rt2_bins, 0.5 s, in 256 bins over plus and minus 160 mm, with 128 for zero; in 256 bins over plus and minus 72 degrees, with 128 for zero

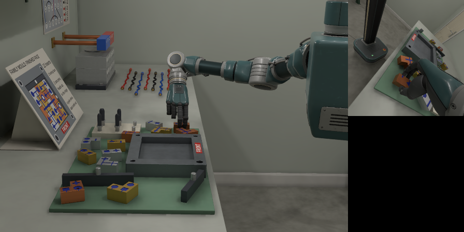R 504 -405 894, 0 0 -100, -27 96 0, 28, tips 15 24 124, 24 67 126, 6 67 125, -10 40 66, -21 39 60. Base. Camera 162 1100 1382, 23 -93 -29, -97 -25 2

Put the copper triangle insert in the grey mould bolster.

0 128 128 128 128 128 128 233 129 144 123 127 120 125 128 121 125 128 128 126 128 128 126 128 128 128
